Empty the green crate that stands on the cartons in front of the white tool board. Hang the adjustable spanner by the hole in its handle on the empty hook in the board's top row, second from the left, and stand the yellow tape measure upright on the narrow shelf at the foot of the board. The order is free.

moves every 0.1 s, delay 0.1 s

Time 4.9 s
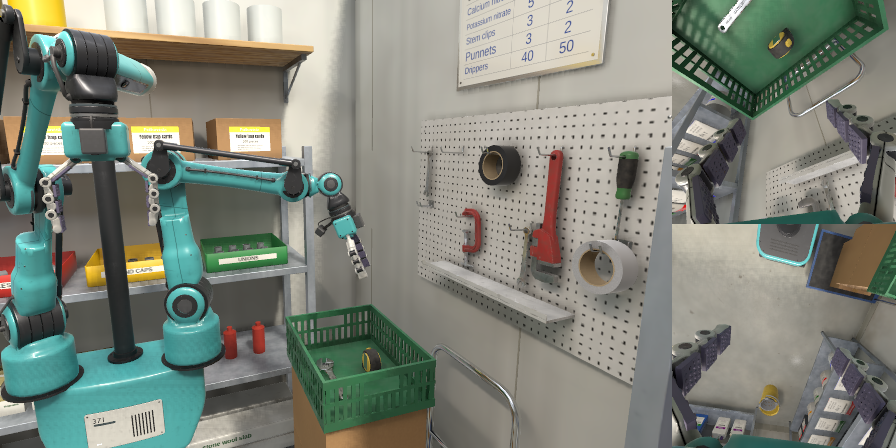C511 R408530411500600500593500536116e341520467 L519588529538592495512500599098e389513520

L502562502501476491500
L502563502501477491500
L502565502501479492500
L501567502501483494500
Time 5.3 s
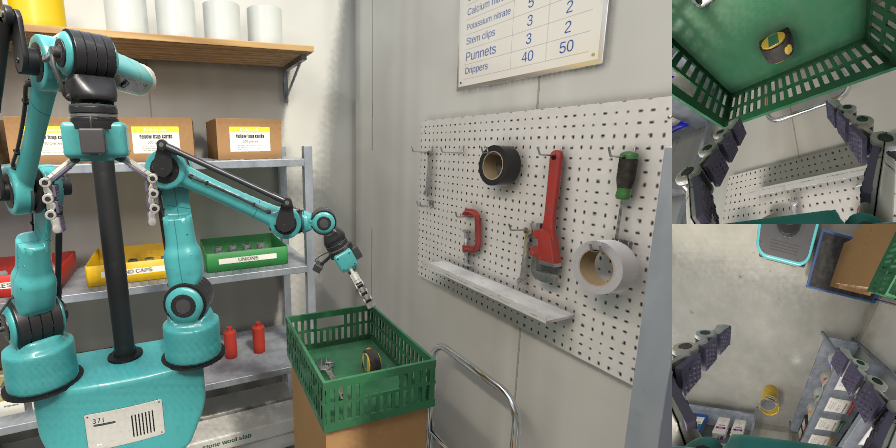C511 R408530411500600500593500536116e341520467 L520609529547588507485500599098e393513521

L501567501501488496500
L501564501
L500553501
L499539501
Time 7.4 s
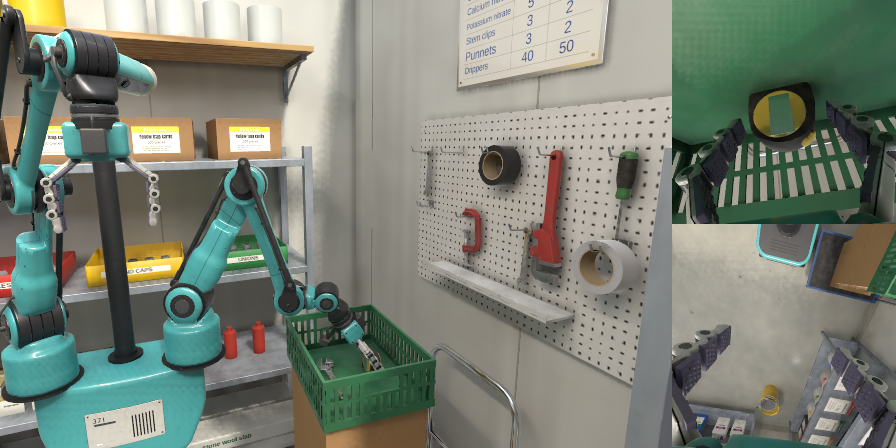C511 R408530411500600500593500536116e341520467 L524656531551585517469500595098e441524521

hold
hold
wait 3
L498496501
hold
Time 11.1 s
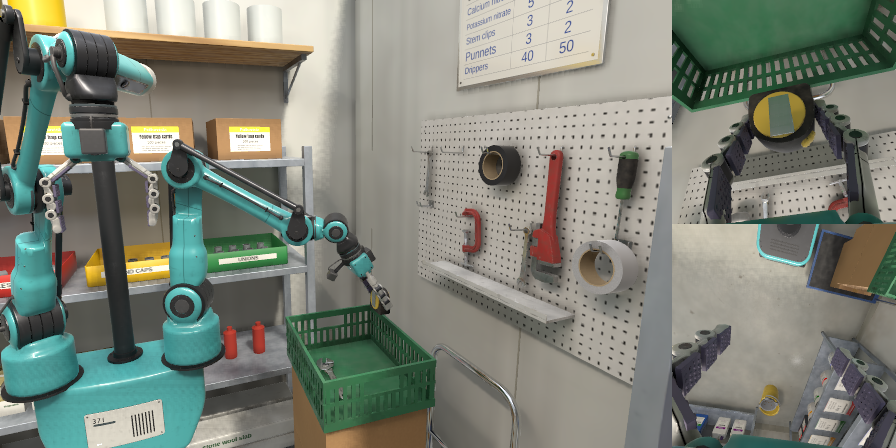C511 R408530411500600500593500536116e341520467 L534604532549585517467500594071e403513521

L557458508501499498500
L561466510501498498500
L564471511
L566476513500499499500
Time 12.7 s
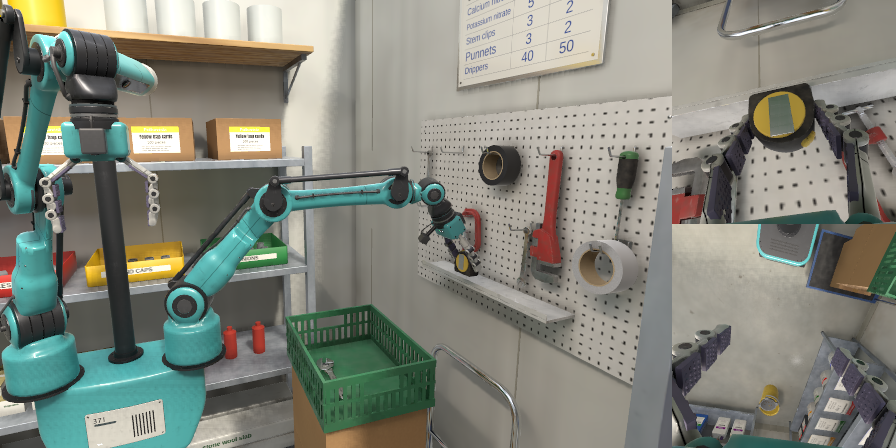C511 R408530411500600500593500536116e340519467 L595586546549585519464500593071e456536526

hold
L505500504
L513502507
L523505511
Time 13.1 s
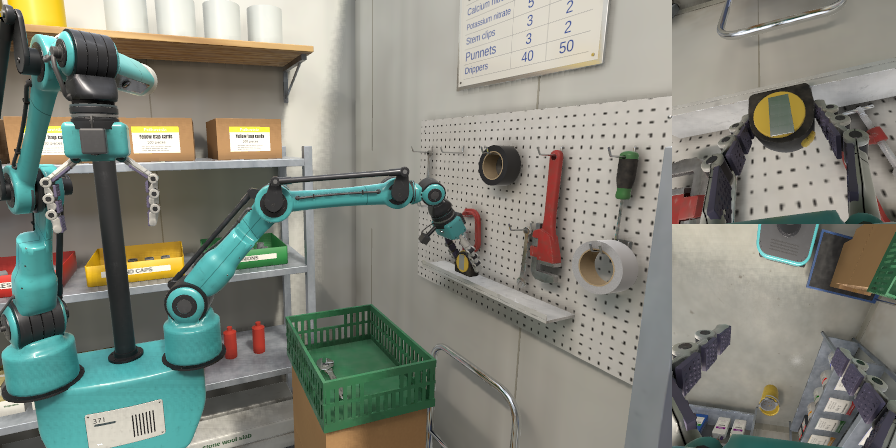C511 R408530411500600500593500536116e340519467 L597586546549585519464500593071e458537526

L531508513
L531511513500500499500
L527514512
L516516508
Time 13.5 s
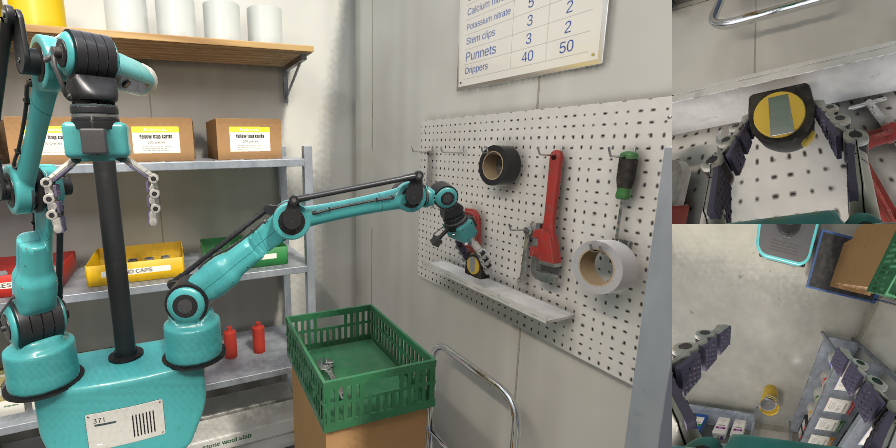C511 R409530411500600500593500536116e340519467 L607591550549585519464500593071e470551528

L507517505
L501515502
L499511501
L498506501
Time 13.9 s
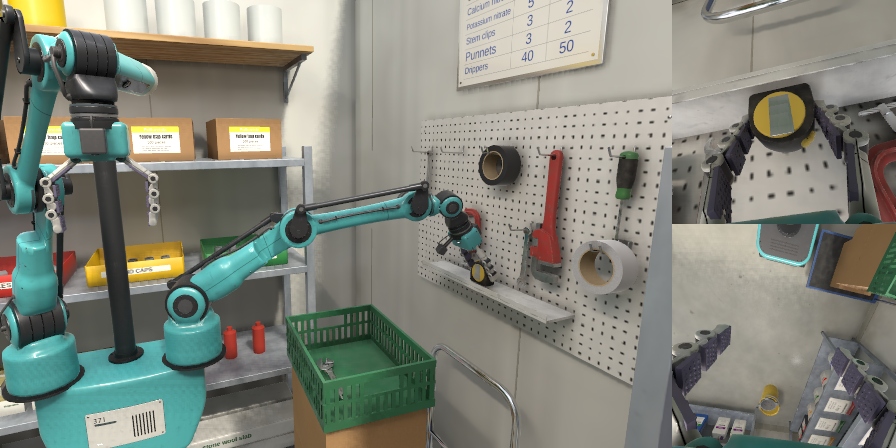C511 R408530411500600500593500536116e340519467 L610597551550585519464500593071e471554529

hold
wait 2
L498497501
hold
hold
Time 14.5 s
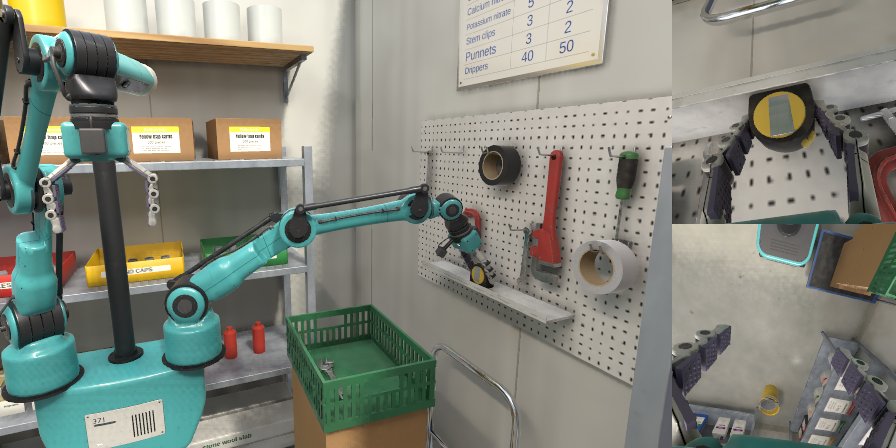C511 R408530411500600500593500536116e340519467 L609597551550585519464500593071e471554529

hold
L498498500500500500516
hold
hold
hold
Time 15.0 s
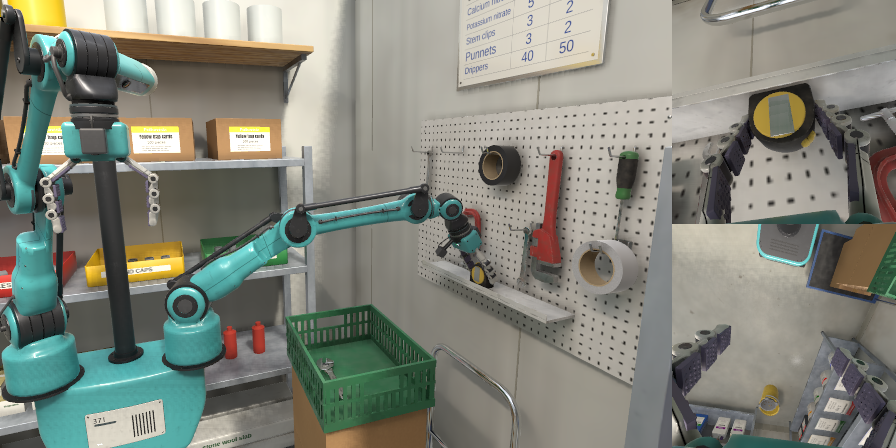C511 R408530411500600500593500536116e340519467 L609597551549585519464500593086e471554529

hold
L499498501
hold
hold
hold
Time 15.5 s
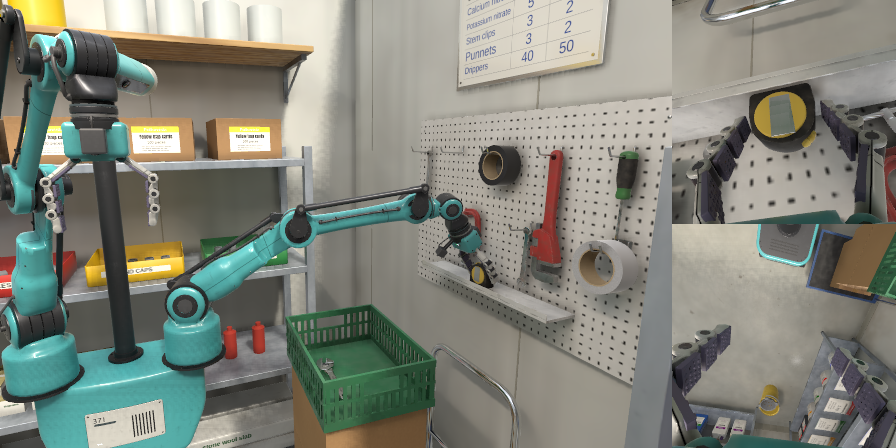C511 R408530411500600500593500536116e340519467 L610597551549585519464500593087e472554529

L492492498
L484486495
L470475490
L457467486
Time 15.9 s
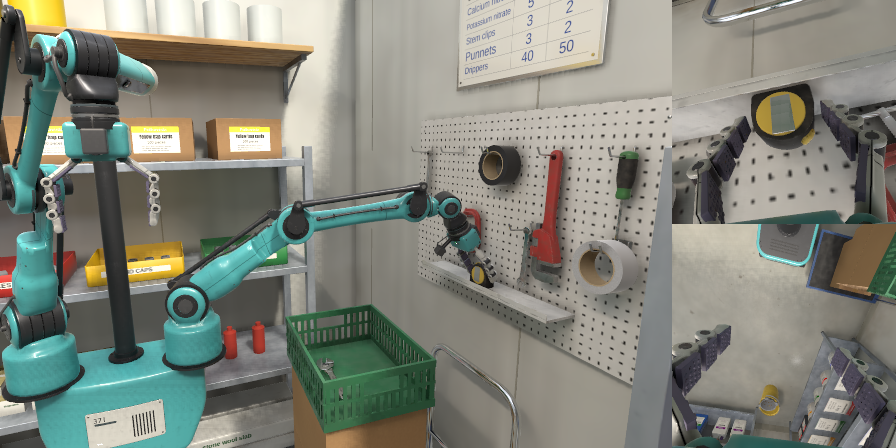C511 R409530411500600500593500536116e340519467 L606594550550585519464500593087e467548528

L444469482500503501500
L436477481499508503500
L434491482498514506500
L436501485498519508500
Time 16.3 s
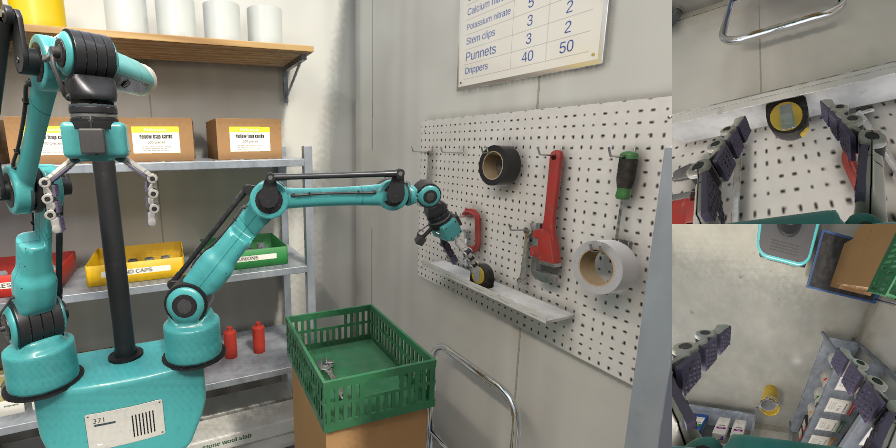C511 R408530411500600500593500536116e340519467 L588587544549586515470500595087e449530525

L440508486498522509500
L443510487498524510500
L444510487499524510500
L445509488499524510500
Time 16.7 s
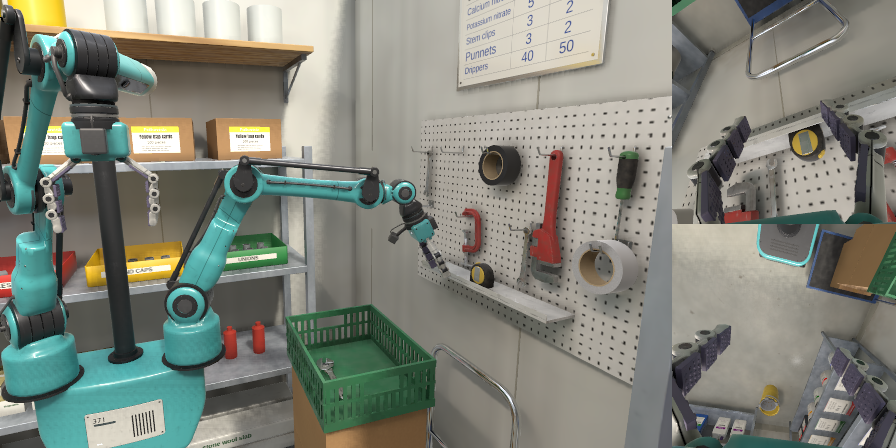C511 R408530411500600500593500536116e341520467 L571589540544590504492500600087e438523525

L445509488500524510500
L446510488501525510500
L446510488502525510500
L446511488502525510500
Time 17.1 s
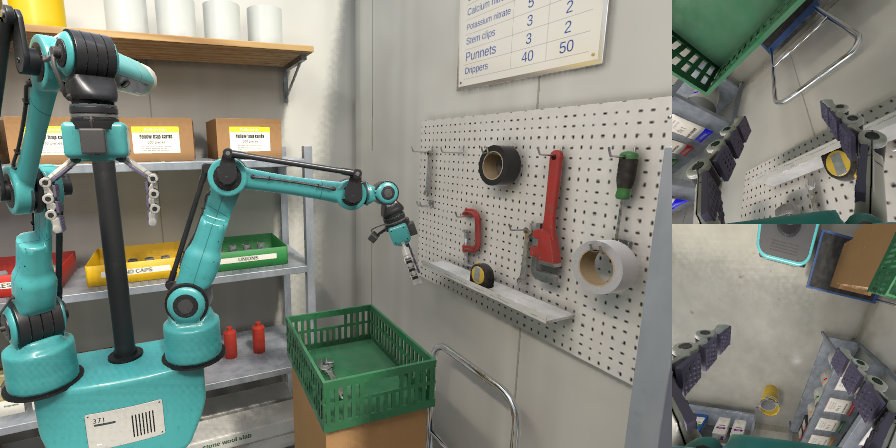C511 R408530411500600500593500536116e341520467 L554593536534594494518499598087e428518525

L447512489503524510500
L449513489503524510500
L451515490504524510500
L453518490504524509500
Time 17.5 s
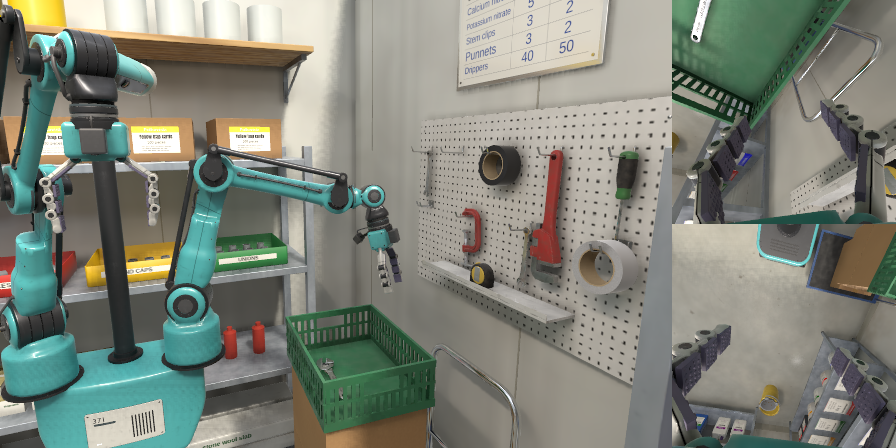C511 R408530411500600500593500536116e341520467 L537598532522597490544499590087e420516524

L455520491505524509500
L457523491505525508500
L460525492506525508500
L462528493507525507500
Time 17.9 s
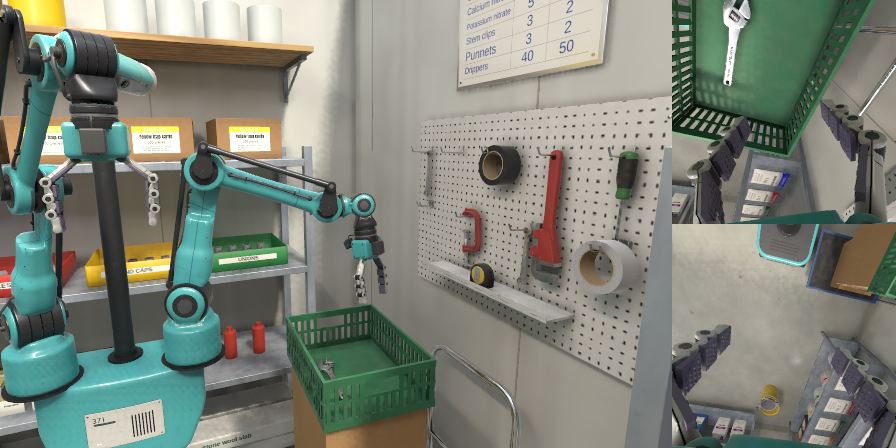C511 R408530411500600500593500536116e341520467 L523605529511599491566499575087e414514523

L464530493507524507500
L466532494508524506500
L468536494508523506500
L469540495508523505500
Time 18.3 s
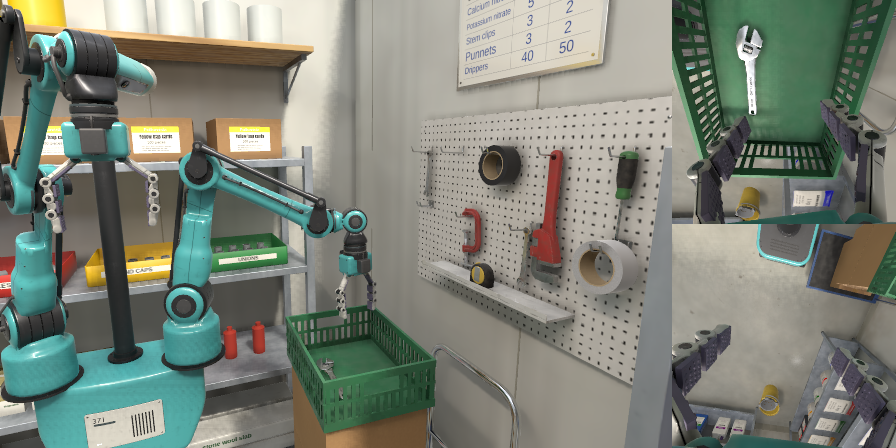C511 R408530411500600500593500536116e341520467 L510617526502600499586499551087e412514522

L470549494507520504500
L470556494506516503500
L472561494503510502500
L475560496
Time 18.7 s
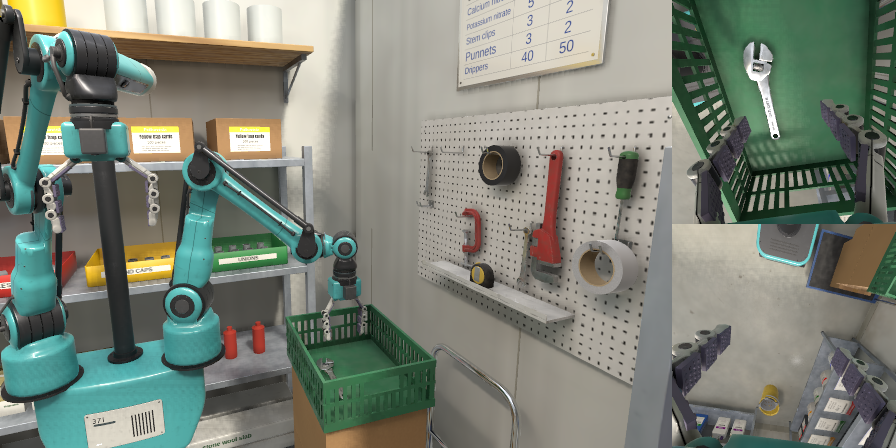C511 R408530411500600500593500536116e341520467 L502632524499600506594499534087e415514521

L481549497
L486536498
L492520499
hold
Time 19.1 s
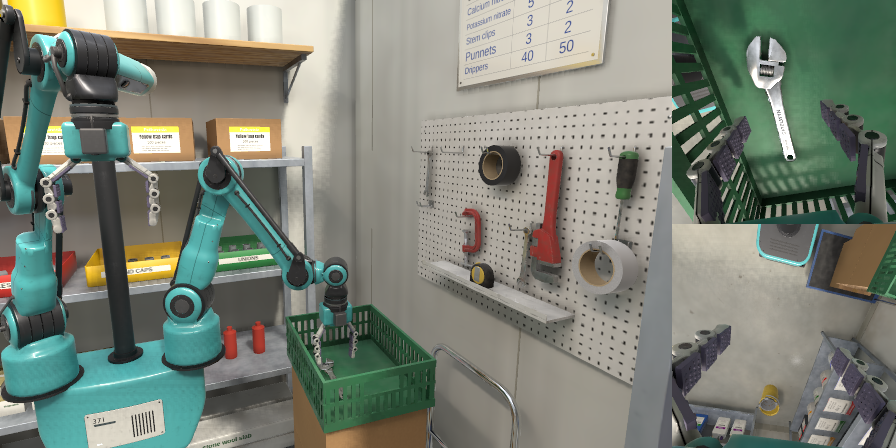C511 R408530411500600500593500536116e341520467 L496649523498600506595500532087e426517520

hold
hold
hold
L497504500500500500465
L495510499
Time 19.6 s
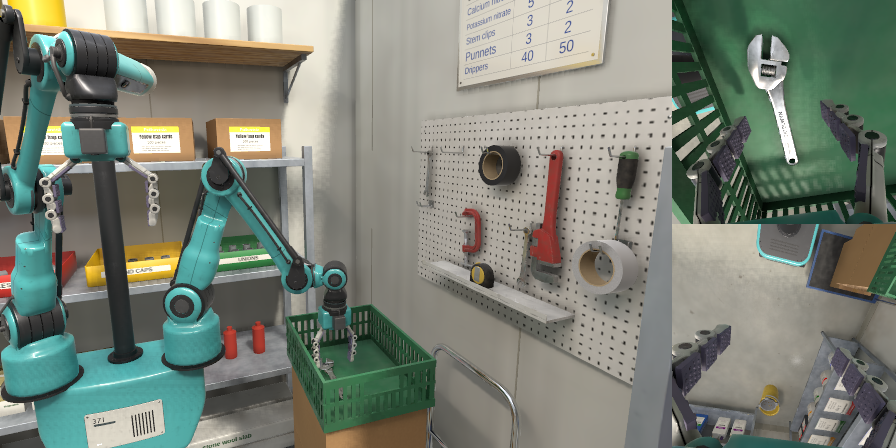C511 R408530411500600500593500536116e341520467 L496650523498600506595500532088e427518520

L493517498
L494521498
L495520499
L497515500
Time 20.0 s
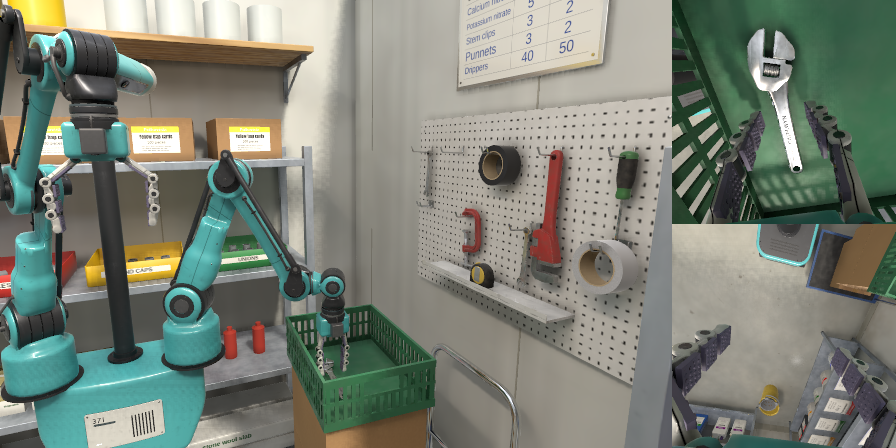C511 R408530411500600500593500536116e341520467 L495656522498600506595500532052e431519520

L498508500
hold
L499500500
hold
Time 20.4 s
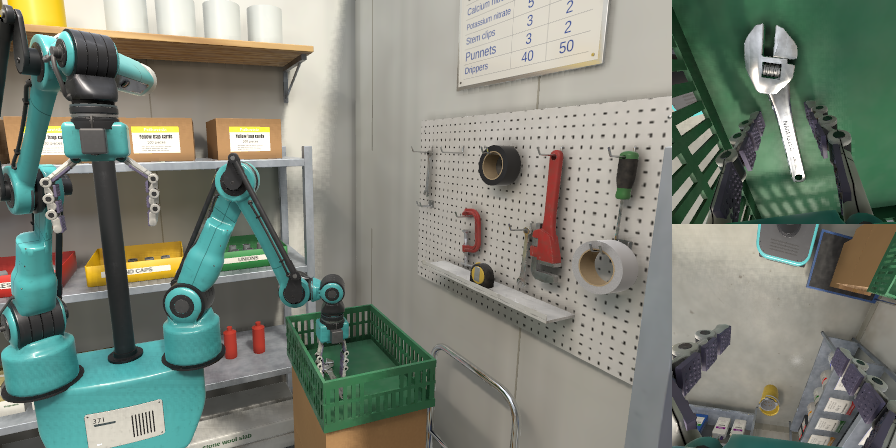C511 R408530411500600500593500536116e341520467 L494659522498600506595500532052e435521520

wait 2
L499498501500500500460
L499498501500500500460
L499498501500500500460
L498498500500500500460
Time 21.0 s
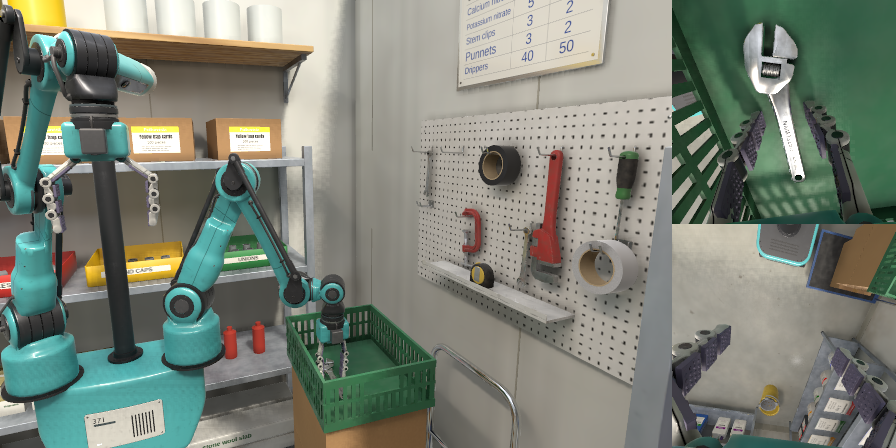C511 R408530411500600500593500536116e341520467 L494659522498600506595500532043e435521520

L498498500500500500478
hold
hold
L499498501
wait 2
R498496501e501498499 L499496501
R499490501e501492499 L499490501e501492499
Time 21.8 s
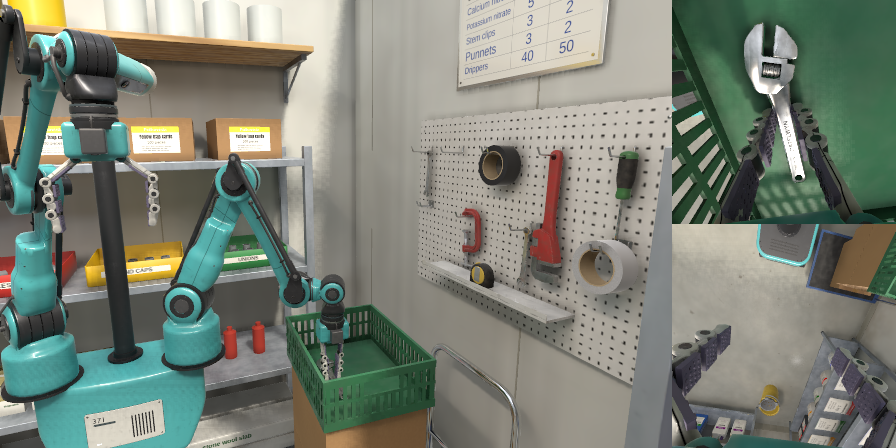C511 R408530411500600500593500536116e341520467 L494659522498600506595500532022e435521520

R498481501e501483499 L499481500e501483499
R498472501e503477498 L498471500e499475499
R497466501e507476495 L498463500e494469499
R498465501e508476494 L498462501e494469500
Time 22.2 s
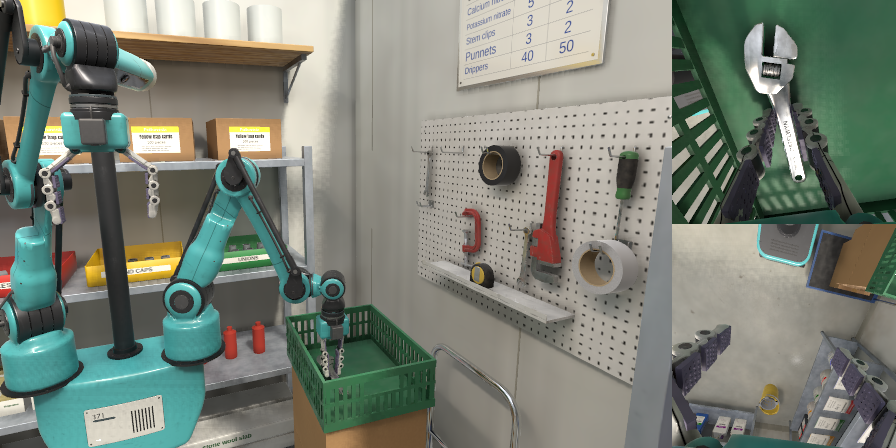C511 R409526411500600500593500536116e341515467 L494655522498600506595500532023e435517520

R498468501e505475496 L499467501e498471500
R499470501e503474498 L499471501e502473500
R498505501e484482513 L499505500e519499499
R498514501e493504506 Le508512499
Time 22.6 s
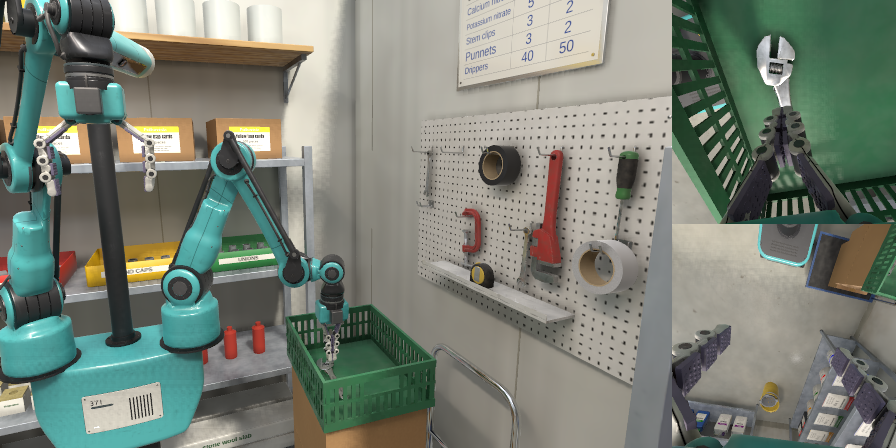C511 R408515411500600500593500536116e343507465 L494644522498600506595500532000e433507520

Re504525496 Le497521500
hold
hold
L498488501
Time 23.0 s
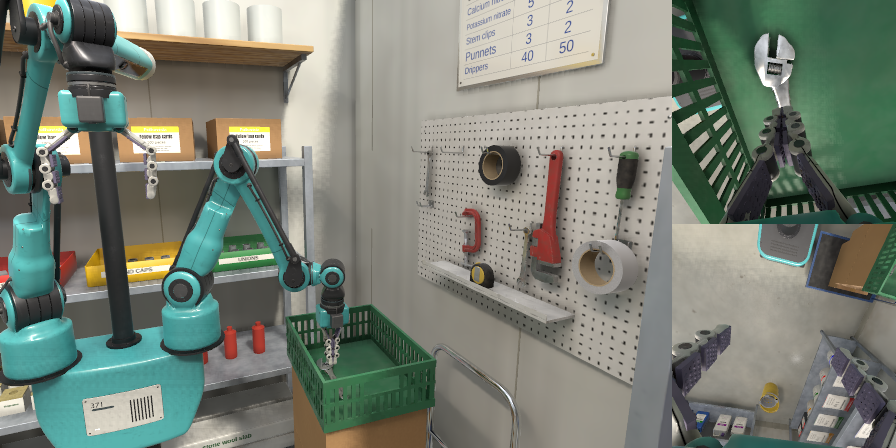C511 R409519411500600500593500536116e342510466 L494648522497600506595500532000e434511520

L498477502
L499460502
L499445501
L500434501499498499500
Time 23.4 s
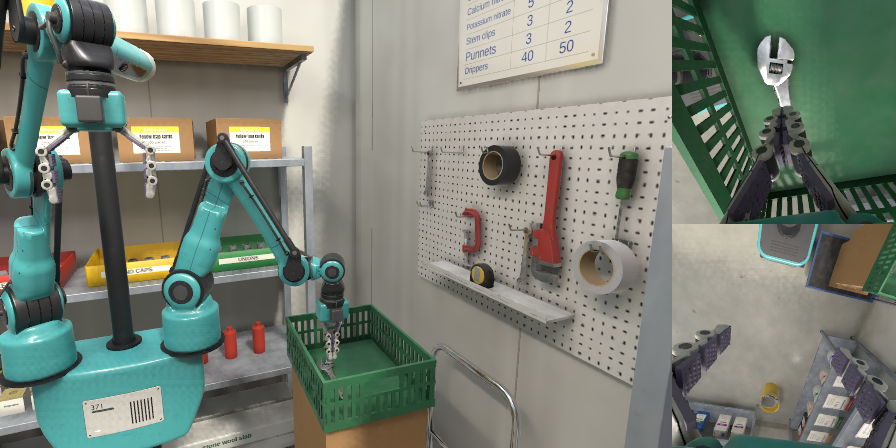C511 R408519412500600500593500536116e342511465 L494640522497600506595501532000e423507520

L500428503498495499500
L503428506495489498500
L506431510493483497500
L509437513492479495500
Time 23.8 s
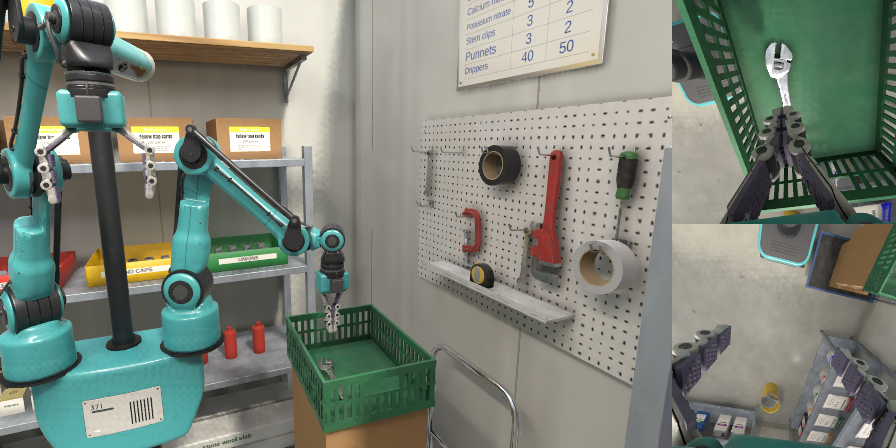C511 R408519411500600500593500536116e342511465 L495621523498600504593501536000e408504521

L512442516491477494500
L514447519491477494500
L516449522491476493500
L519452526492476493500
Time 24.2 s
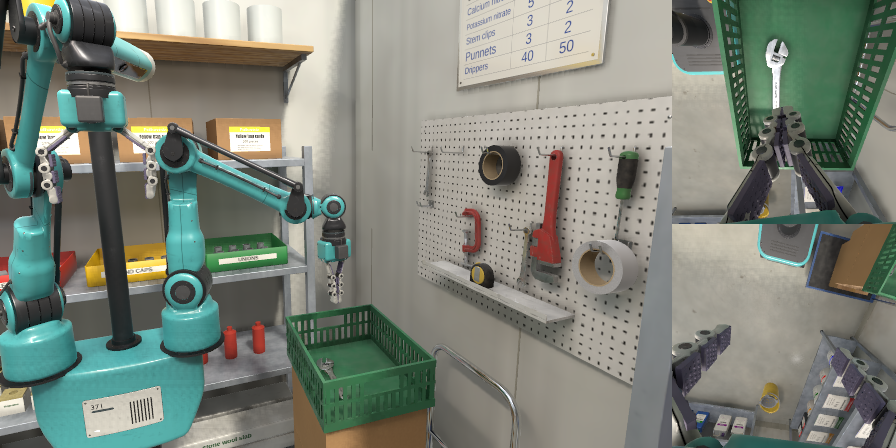C511 R408519411500600500593500536116e343511465 L499602527503600495582500557000e398503521

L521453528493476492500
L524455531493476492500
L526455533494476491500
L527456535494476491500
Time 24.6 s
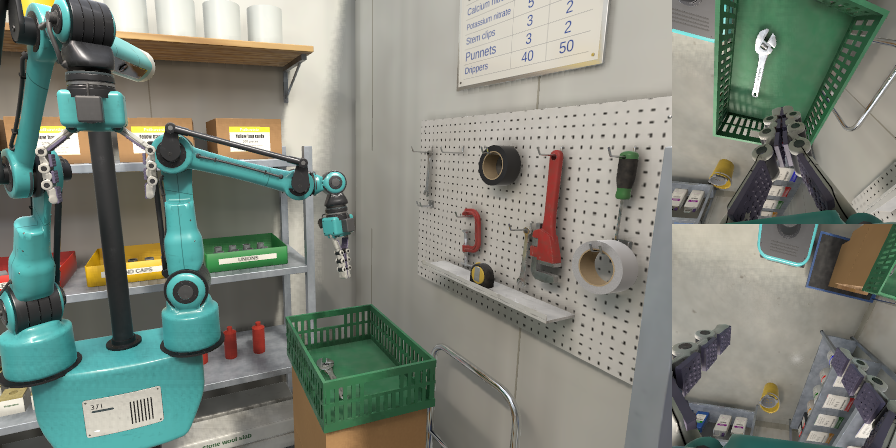C511 R408519411500600500593500536116e343511465 L506585537514598488562501578000e395503520

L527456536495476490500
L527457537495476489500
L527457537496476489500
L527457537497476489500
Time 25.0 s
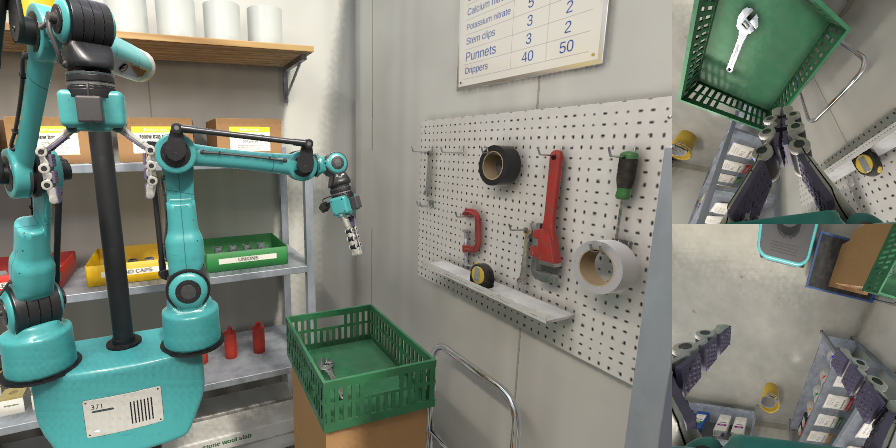C511 R408519411500600500593500536116e343511465 L516572548528595487539501592000e397503521

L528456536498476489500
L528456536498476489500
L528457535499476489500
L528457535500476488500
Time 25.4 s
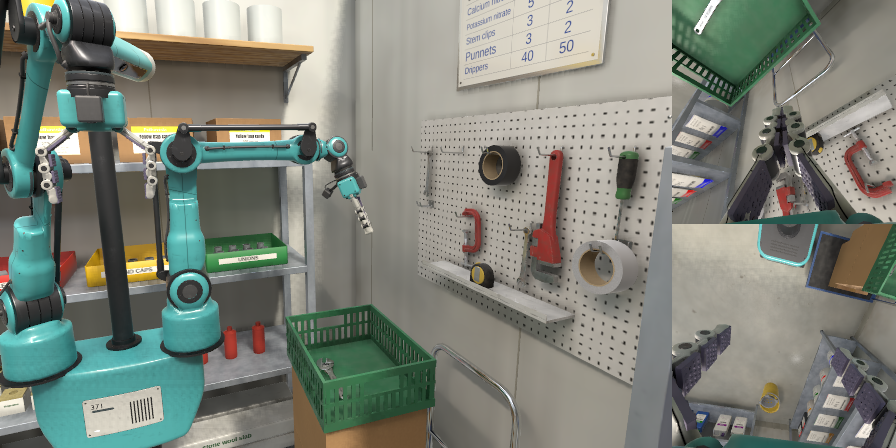C511 R408519411500600500593500536116e343511465 L525558559541591494514501599000e400503522

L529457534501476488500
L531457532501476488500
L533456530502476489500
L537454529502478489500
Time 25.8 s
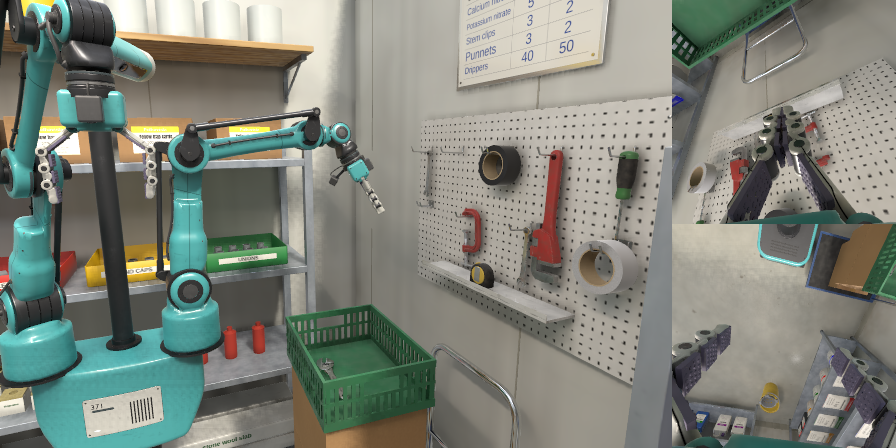C511 R408519411500600500593500536116e342511465 L533546568550586504491500600000e404503524

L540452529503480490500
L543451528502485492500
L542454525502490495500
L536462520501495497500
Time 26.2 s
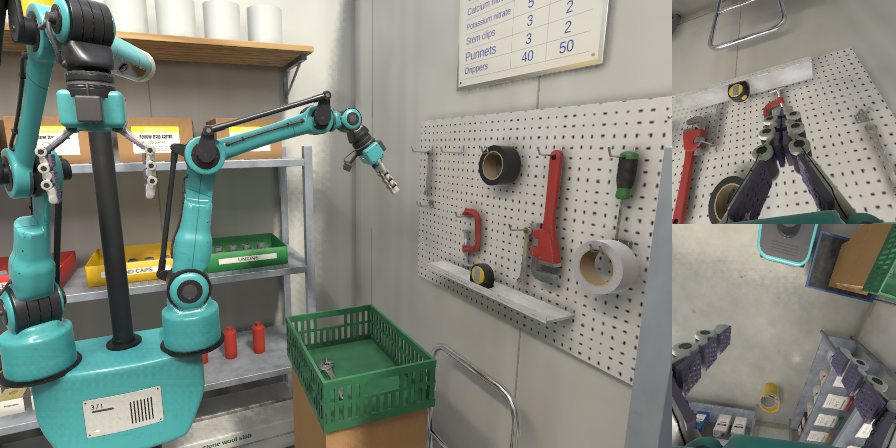C511 R408519411500600500593500536116e342511465 L548530579556580519467500594000e419506530

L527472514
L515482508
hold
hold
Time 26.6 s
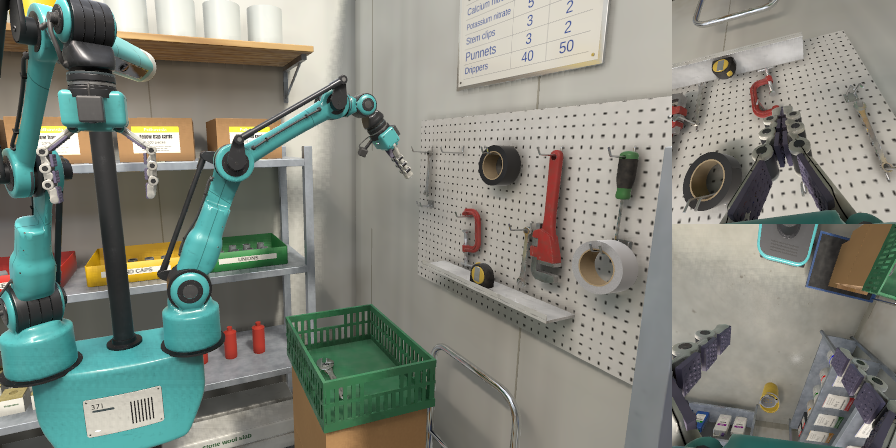C511 R409519412500600500593500536116e342511465 L557522583557580521464500593000e430510534

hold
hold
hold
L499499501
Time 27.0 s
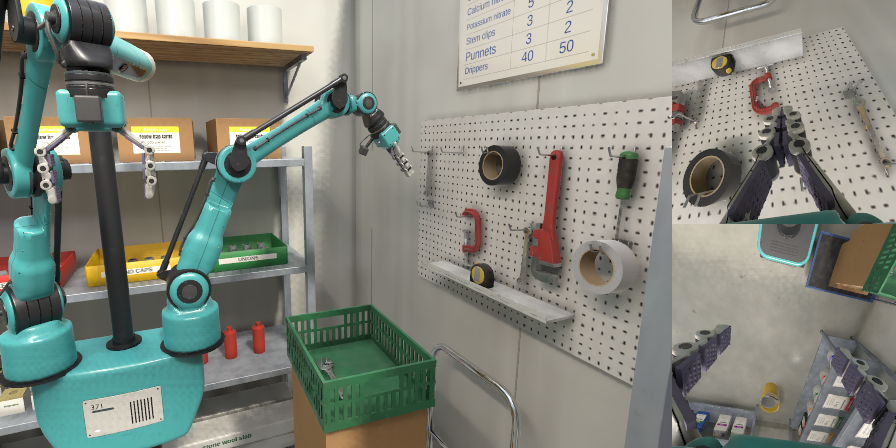C511 R408519411500600500593500536116e342511465 L557521583557579522464500593000e431511534

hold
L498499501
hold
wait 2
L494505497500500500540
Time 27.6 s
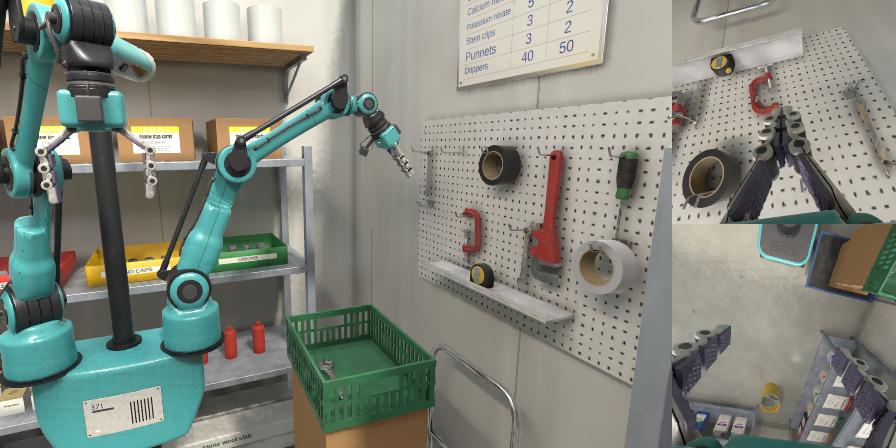C511 R408519411500600500593500536116e342511465 L557521583557579522464500593000e430511534

L488513491500500500540
L479525482500502501540
L472535475499505502540
L467543470498510504524
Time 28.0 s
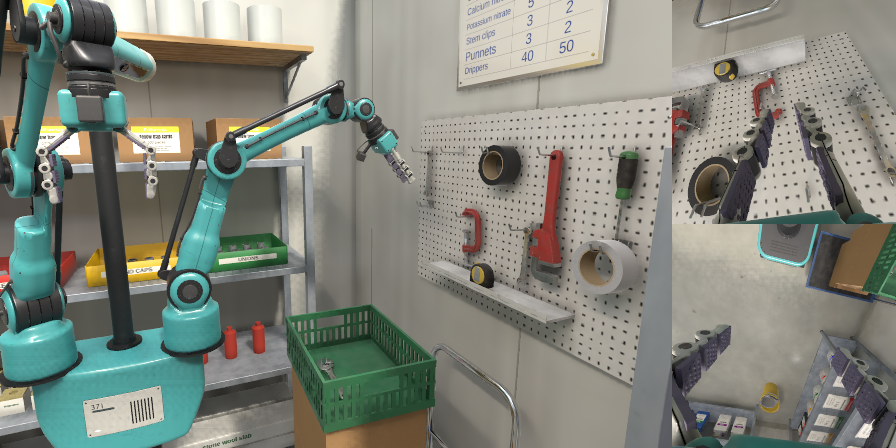C511 R408519411500600500593500536116e342511465 L554527579557579521465500594042e425508531

L465547469498515507500
L466546470498519509500
L468544471498522510500
L469542472498523511500
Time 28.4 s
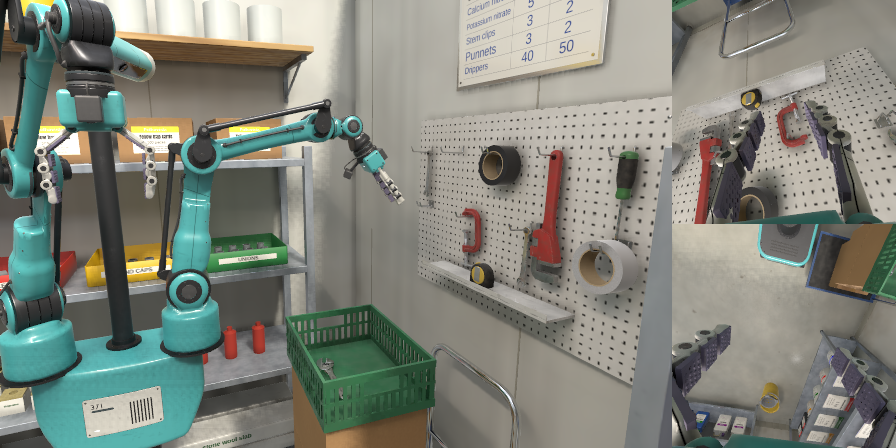C511 R408519411500600500593500536116e343511465 L542544568554584509484499599053e409504525

L470541472498523511500
L469541472499523512500
L470541472500523511500
L469541472501524511500
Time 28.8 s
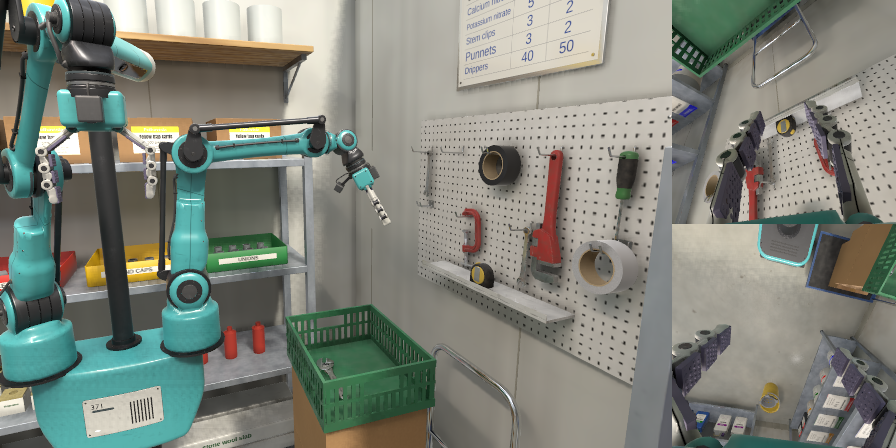C511 R408519411500600500593500536116e343511465 L533558559544590496509500600053e404503524

L469540473502524511500
L469540473502523511500
L470541473503523511500
L471542474503523510500
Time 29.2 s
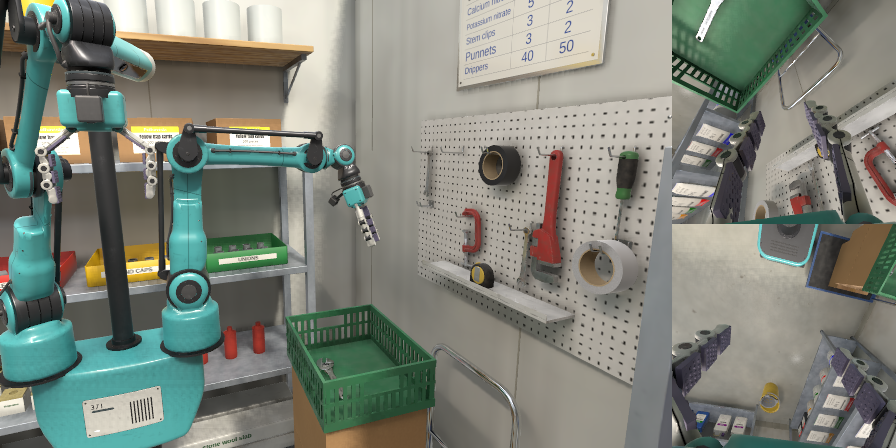C511 R408519411500600500593500536116e342511465 L523572550531594489535500594053e402503523

L471542475504523510500
L472542476505523510500
L473543477506523509500
L474544478506523509500
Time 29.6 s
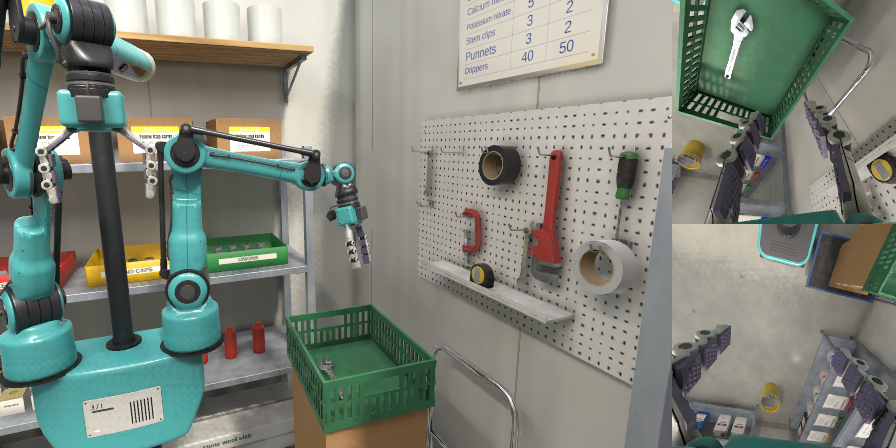C511 R408519411500600500593500536116e342511465 L516584543520597487555500583053e402503522

L475545479506523508500
L476545480507523508500
L477546481508523508500
L479546482508523507500
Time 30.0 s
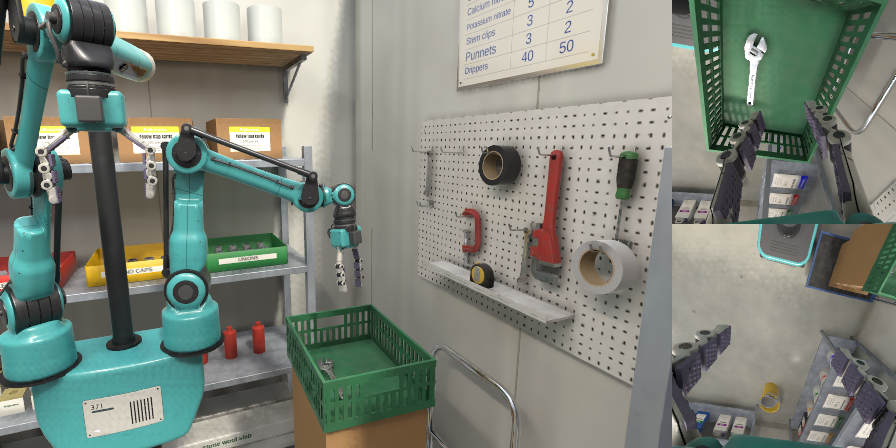C511 R408519411500600500593500536116e342511465 L508600536508599491575500566053e404503522

L479548483508523506500
L480550483508522505500
L480554484509521505500
L480559484507517504500
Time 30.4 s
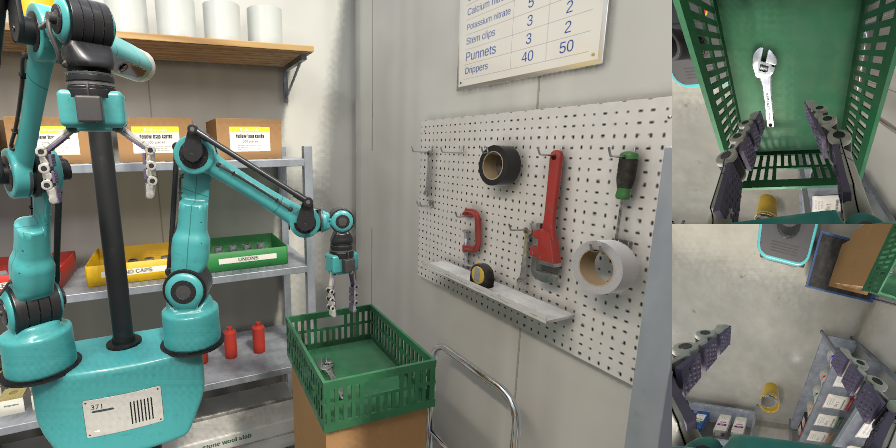C511 R408519411500600500593500536116e342511465 L501618529500600501590500543053e411504522

L481562484505513503500
L483563485
L485559487
L487548490500501500500
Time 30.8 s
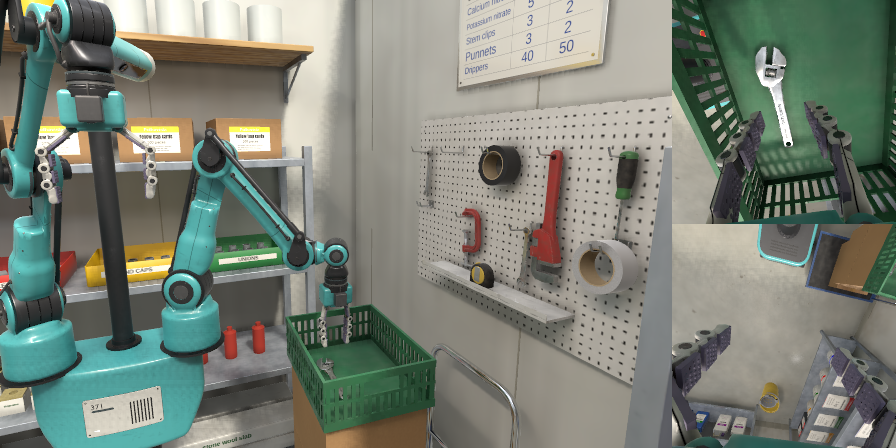C511 R408519411500600500593500536116e342511465 L497637525498600506595500532053e421506521

L490535493
L494519496
hold
L498501500
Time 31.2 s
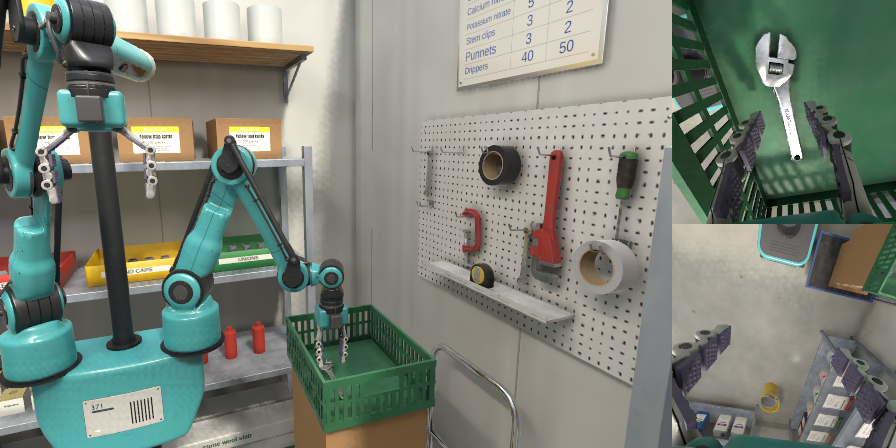C511 R408519411500600500593500536116e342511465 L494649522498600506595500532053e433511520

hold
hold
L500506501
L501514501
L501522501
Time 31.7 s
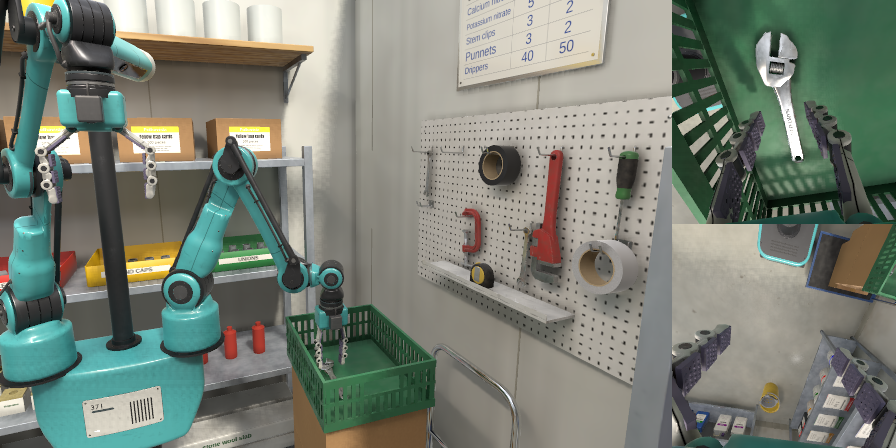C511 R408519411500600500593500536116e342511465 L494649522498600506595500532053e435511520

L501525501
L500522501
L499516501
L498509500
